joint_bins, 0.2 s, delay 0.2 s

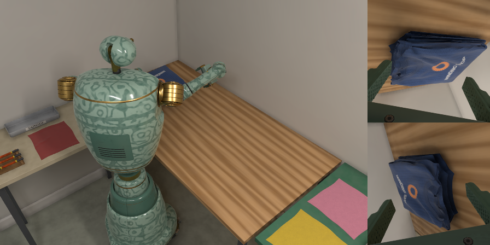R joints 55 -9 53 94 126 151 -55, 578 -341 192, 58 49 -65, -44 -48 -76, 102. L joints 71 11 -81 116 76 -133 95, 454 -21 189, 65 -4 -76, 54 73 42, 102. Torso joints 339. Base. Camera -1123 -450 1245, 76 10 -64, 12 -99 -2

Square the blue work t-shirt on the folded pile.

123 138 110 138 118 147 128 254 137 138 142 128 155 131 116 254 128 128 128 128
